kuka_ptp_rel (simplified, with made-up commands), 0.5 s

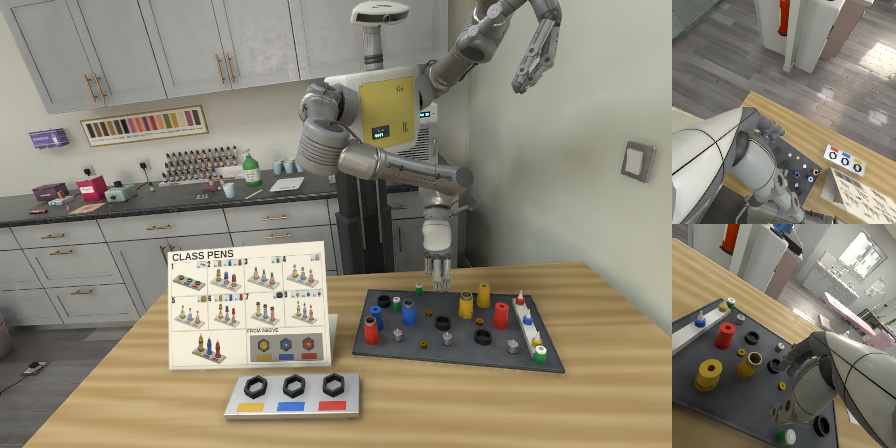R joints 73 44 -91 103 -134 90 -51, 566 -182 90, 0 1 -100, 70 -72 0, 51, tips 13 18 134, 25 86 136, 6 86 135, -11 43 71. L joints 110 2 -31 33 71 -101 81, 693 -203 585, -42 -54 -73, -79 -17 59, 104, tips 9 10 133, 25 -112 135, 6 -113 135, -11 -113 131. Torso joints 895. Base. Camera 1109 -708 593, -83 38 -40, 46 88 -12

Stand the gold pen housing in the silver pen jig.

R: PTP_REL {A1 1.91, A2 -1.58, A3 1.65, A4 -4.97, A5 2.81, A6 0.53, A7 -2.29}
R: GRIP(49.5)
R: SET_thumb({thumb_x 0.3, thumb_y 2.4, thumb_z 0.0})
R: SET_index({index_x 0.3, index_y -1.3, index_z 0.0})
R: SET_middle({middle_x 0.0, middle_y -1.3, middle_z 0.6})
L: PTP_REL {A1 0.05, A2 -0.01, A3 -0.01, A4 -0.18, A5 0.02, A6 0.05, A7 -0.12}
